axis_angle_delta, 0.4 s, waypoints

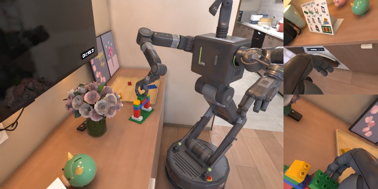R 449 -176 147, 0 -1 -100, 44 -90 1, 25, tips 16 25 124, 23 66 126, 6 66 125, -10 43 56, -22 42 51. L 360 420 326, 0 -1 -100, -100 0 0, 77, tips 15 0 124, 24 -93 126, 6 -93 125, -10 -40 66, -21 -39 60. Base. Camera 983 671 692, -47 -75 -47, -84 54 0

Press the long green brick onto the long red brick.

right position: -0.2 -0.2 -0.1; gripper: 1.1; thumb: 0.4 3.6 -1.4; index: -0.3 -2.1 -0.7; middle: 0.0 -1.5 -0.7; ring: 0.0 -0.1 0.0; little: 0.0 0.0 0.0
left position: 0.0 0.0 0.0; gripper: 7.7; thumb: 0.0 0.0 0.0; index: 0.0 -0.1 0.0; middle: 0.0 0.0 0.0; ring: 0.0 0.0 -0.1; little: 0.0 0.0 0.0
base: 0.0 0.0 0.0
